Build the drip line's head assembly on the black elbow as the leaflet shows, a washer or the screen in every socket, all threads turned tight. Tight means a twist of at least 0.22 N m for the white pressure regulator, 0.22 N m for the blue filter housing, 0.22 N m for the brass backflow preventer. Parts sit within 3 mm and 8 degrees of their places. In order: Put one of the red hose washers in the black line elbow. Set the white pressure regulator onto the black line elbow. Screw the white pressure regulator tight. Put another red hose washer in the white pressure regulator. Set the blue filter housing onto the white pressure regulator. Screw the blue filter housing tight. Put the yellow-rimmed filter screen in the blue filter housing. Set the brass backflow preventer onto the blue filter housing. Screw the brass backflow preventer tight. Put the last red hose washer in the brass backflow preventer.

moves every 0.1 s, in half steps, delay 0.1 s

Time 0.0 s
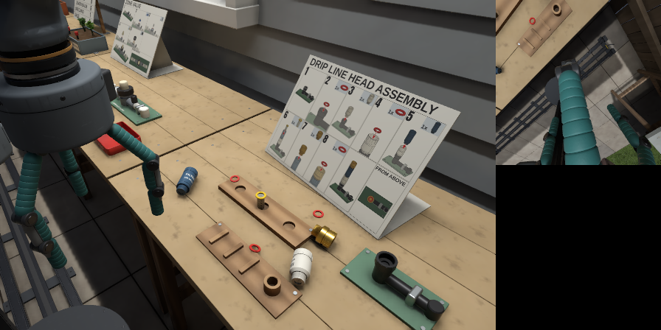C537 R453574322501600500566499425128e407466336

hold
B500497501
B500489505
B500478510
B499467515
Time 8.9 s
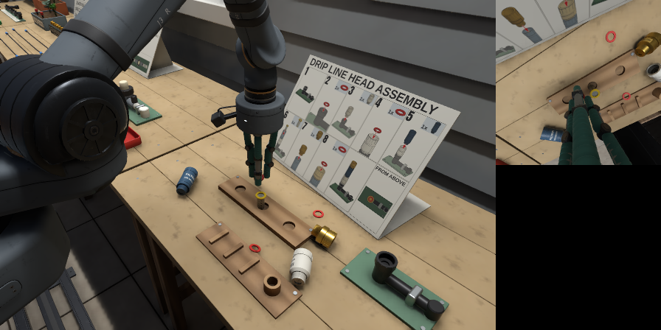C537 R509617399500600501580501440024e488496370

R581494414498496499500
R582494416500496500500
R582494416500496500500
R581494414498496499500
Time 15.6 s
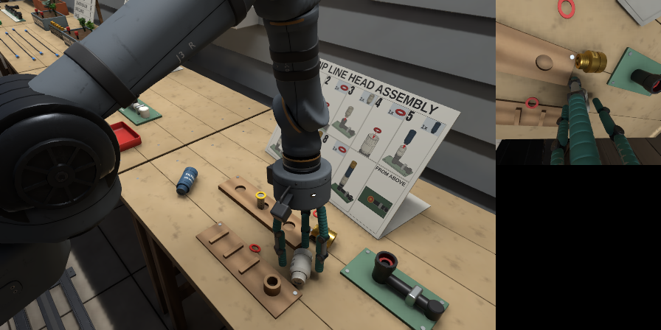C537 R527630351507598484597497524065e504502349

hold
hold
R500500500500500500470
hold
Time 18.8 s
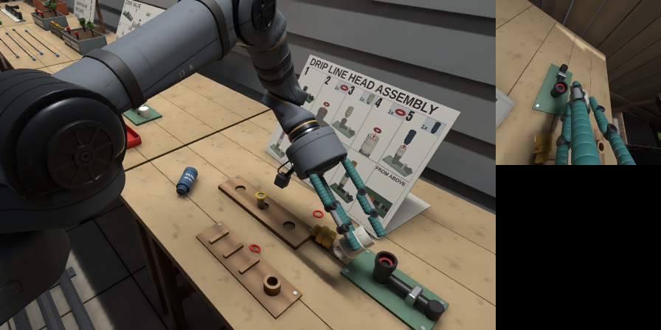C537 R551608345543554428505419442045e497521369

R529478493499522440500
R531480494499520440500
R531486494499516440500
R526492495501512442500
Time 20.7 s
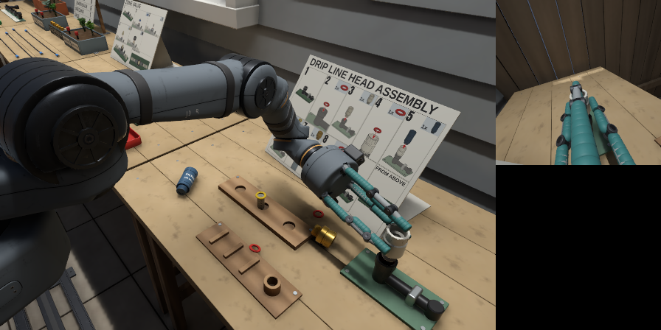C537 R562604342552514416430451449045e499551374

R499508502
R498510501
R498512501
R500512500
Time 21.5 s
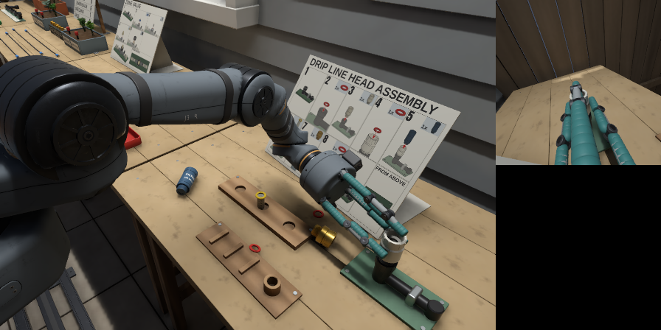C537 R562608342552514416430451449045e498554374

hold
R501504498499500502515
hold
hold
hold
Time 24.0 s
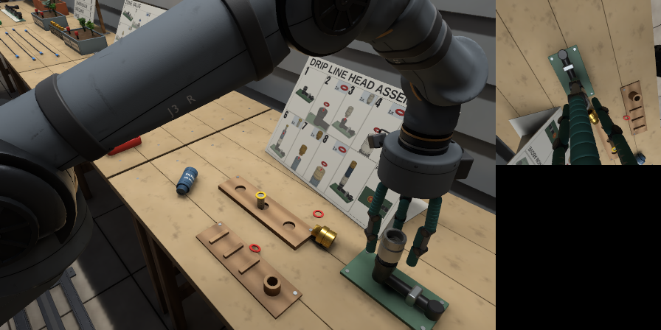C537 R563609341502600497452498412060e513508323

R500500500
hold
hold
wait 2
R501500498
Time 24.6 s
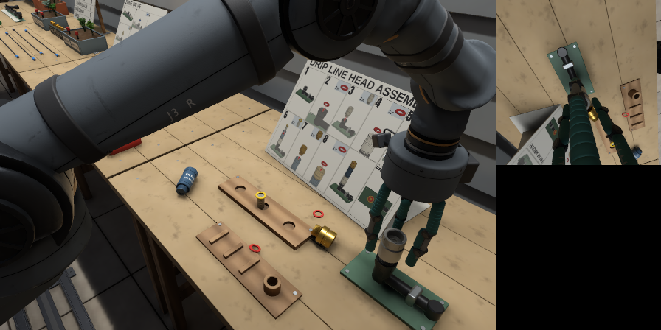C537 R563609341500600500452500412060e514509321

hold
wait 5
R499500502500500500491
R499500502499500502473
hold
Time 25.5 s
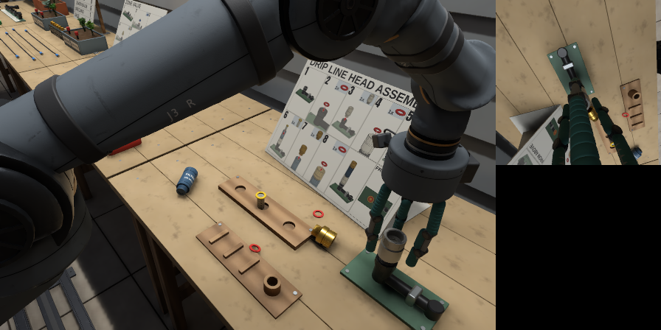C537 R563609341500600500452500412058e514509320

R501502502
hold
R500500500
hold
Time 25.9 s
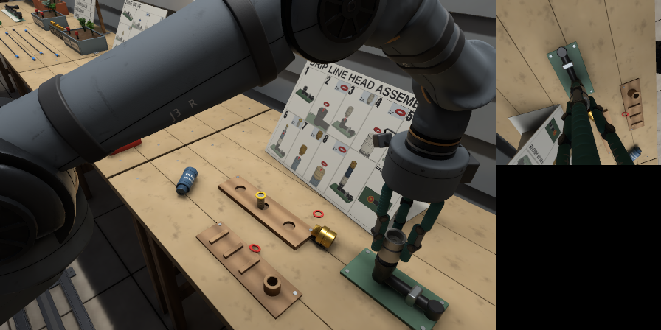C537 R563609341499600500452500412038e515509321

R500500500501506498500
R500500500501542498495
R500500500500582500500e501504498
R500500500500602500500
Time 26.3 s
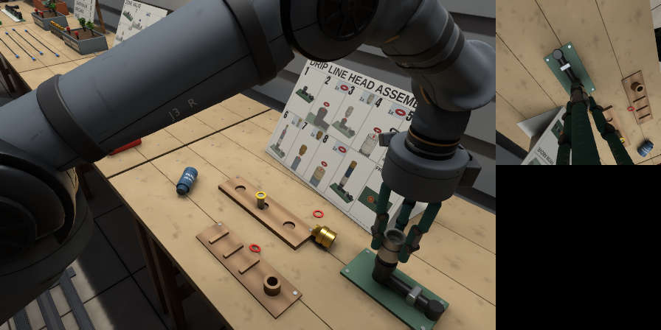C537 R563609341500600500435500424038e515509321

R500500500500606500500
R500500500498606499500
R500500500498604499500e500506500
R500500500499604502500
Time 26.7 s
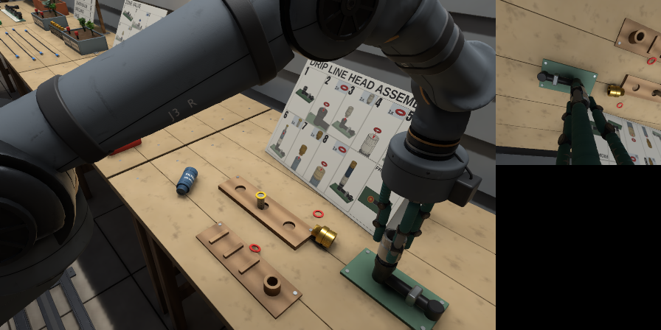C537 R563609342500600500400500493038e515509321

R500500500500604500500
R500500500498606501500
R500500500498606501500
R500500500498606499500
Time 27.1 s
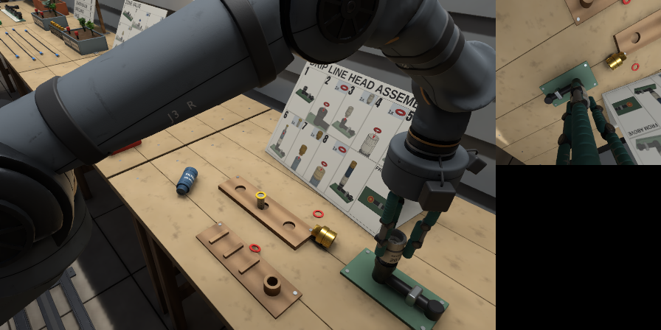C537 R563610342500600500424500565038e515509320

R500500500498598499500
R500500500498560501500
R500500500499522502500
hold
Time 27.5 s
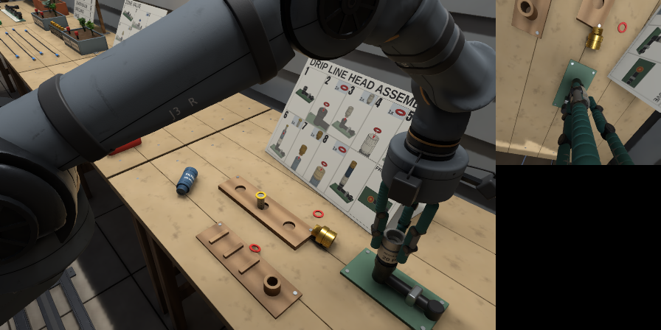C537 R563610342500600500471500596038e515509321

R500500500500500500500
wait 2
R500500500500500500510
R500500500500500500509
hold
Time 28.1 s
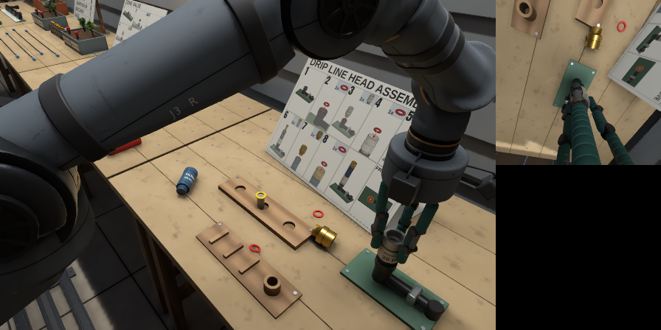C537 R563610342500600500471500596039e515509321

hold
R500500500500492500500e501506498
R500500500500454500500e501508498
R501500498500414500500
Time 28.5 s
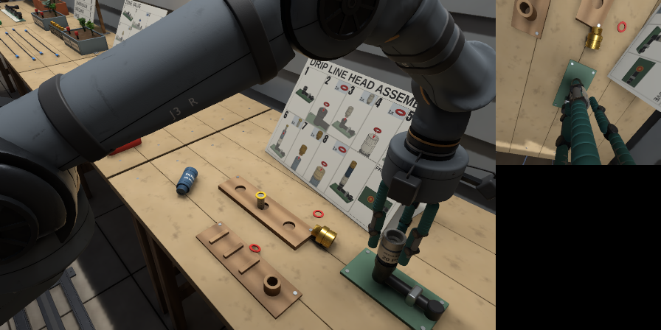C537 R563610342500600500469500595047e515509321

R500500500500396500500
R500500500500392500500
R499500502502390501500
R500500500502390501500
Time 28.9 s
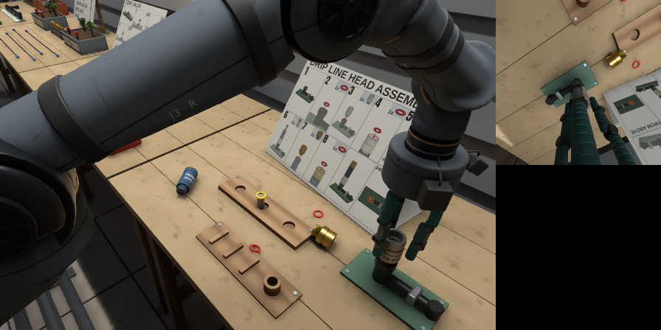C537 R563610341500600500415500552047e515509321

R500500500502390501500e497504495
R500500500500392500500
R501500498500392500500
R500500500502390501500
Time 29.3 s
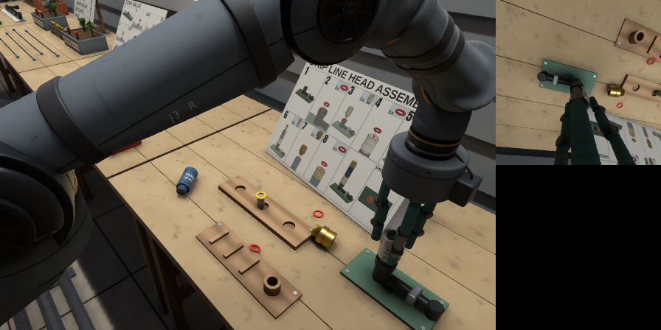C537 R563610341500600500404500473047e515509321

R500500500502390501500
R500500500502392501500
R500500500500390500500e495504497
R500500500500392500500
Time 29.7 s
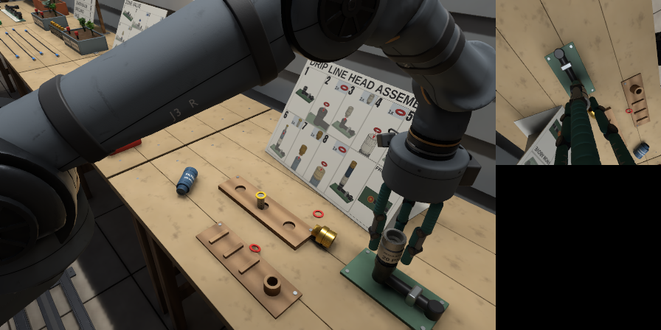C537 R563610341500600500454500411047e515509321

R500500500502390501500
R500500500502390501500
R500500500502392501500
R500500500500390500500
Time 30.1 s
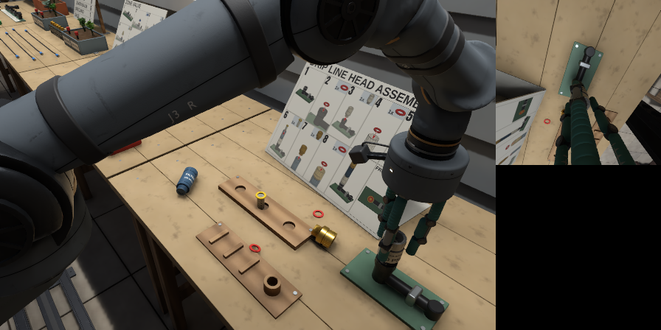C537 R563610342500600500533500406047e515509321

R500500500500390500500e498504499
R500500500500392500500
R500500500502392501500
R500500500502390501500
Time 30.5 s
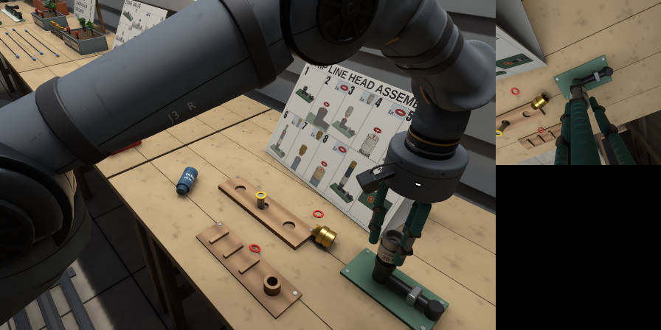C537 R563609342500600500591500459047e514510321

R500500500500392500500
R500500500500390500500
R500500500500390500500e497506497
R500500500500392500500
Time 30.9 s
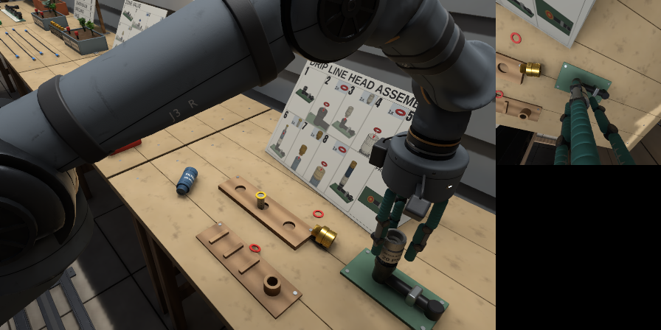C537 R563609342500600500592500539047e515509321

R500500500502392501500
R500500500502398501500
R500502500500436500500
hold
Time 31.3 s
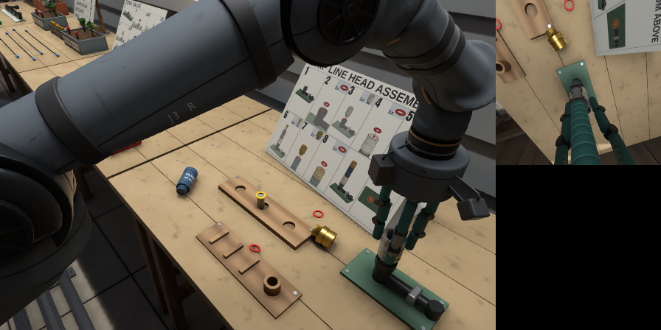C537 R563609342500600500537500593047e515510320

hold
R500500500500500500486
hold
hold
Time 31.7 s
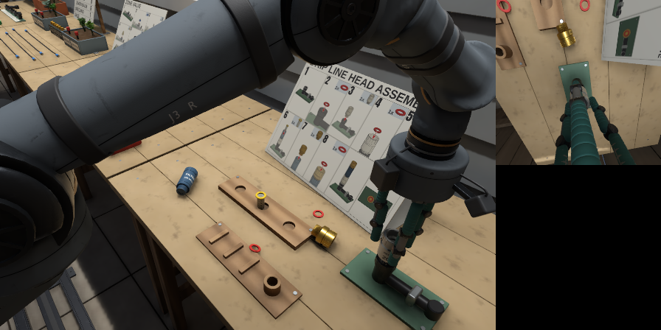C537 R563610342500600500527500596046e515510321

hold
hold
hold
R500500500500508500500
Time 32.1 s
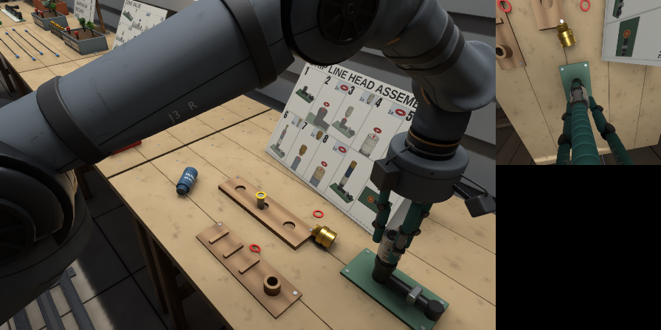C537 R563610342500600500527500596038e515510321

R500500500500546500500
R500500500500586500500
R500500500500604500500e497502495
R500500500498608499500
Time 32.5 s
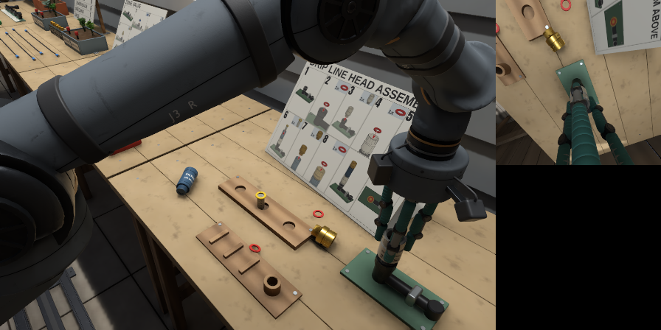C537 R563610341500600500557500582038e515509321

R500500500498608499500
R500500500498608499500
R500500500498608501500
R500500500499608502500e501506498
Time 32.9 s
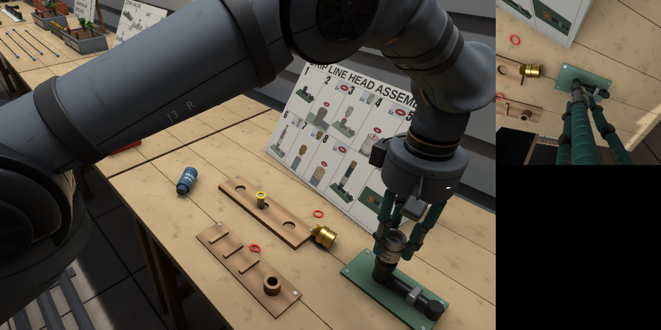C537 R563610341500600500599500517038e514509320

R500500500500608500500
R500500500500610500500
R500500500499608502500
R500500500499608502500
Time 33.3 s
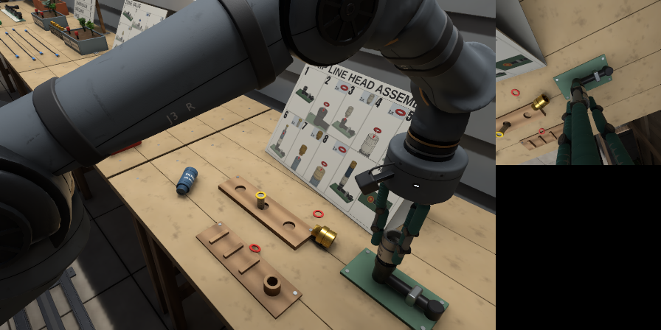C537 R563610341500600500580500440037e514509320

R500500500499610502500e501504498
R500500500498610501500
R500500500499608502500
R500500500500608500500
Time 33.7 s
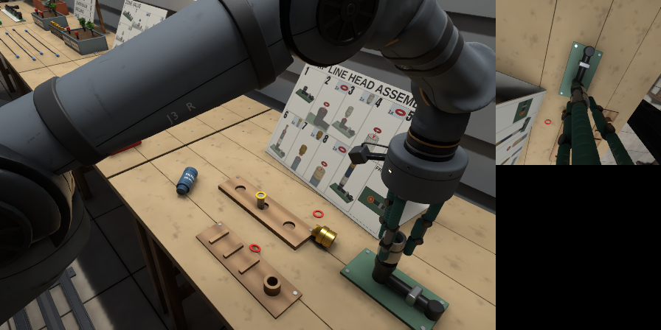C537 R563610341500600500511500401038e515510321

R500500500498608499500
R500500500498608499500e499502502
R500500500498608499500
R500500500500610500500
